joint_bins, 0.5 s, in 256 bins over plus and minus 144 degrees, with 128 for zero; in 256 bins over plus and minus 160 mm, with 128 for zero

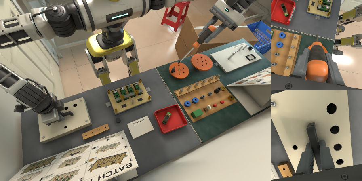R joints 77 95 -86 125 -95 82 -54, 301 -392 860, 0 0 -100, -100 9 0, 13. L joints 97 75 -67 108 127 -100 -51, 351 271 1086, -4 -49 -87, -100 8 0, 29. Torso joints 357. Base. Camera 607 -212 1451, -40 26 -88, 48 88 5

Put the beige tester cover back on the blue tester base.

133 125 136 131 135 139 133 1 128 128 128 128 128 128 128 3 128 128 128 128
